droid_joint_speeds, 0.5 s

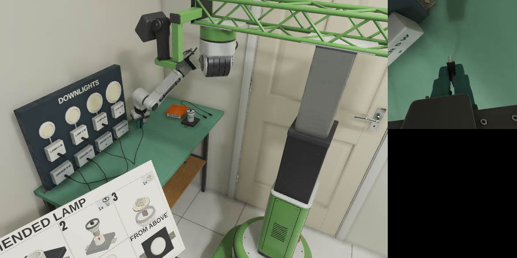R joints 48 77 -130 111 41 -64 110, 808 -16 87, 27 -11 -96, -41 -91 -1, 11. Torso joints 592. Base. Camera -165 960 961, 44 -71 -55, -84 -54 2

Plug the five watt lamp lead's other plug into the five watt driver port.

[0.19, 0.08, -0.08, 0.14, -0.21, 0.27, -0.65, 1.00, -0.001, 0.000, 0.000, 0.000]
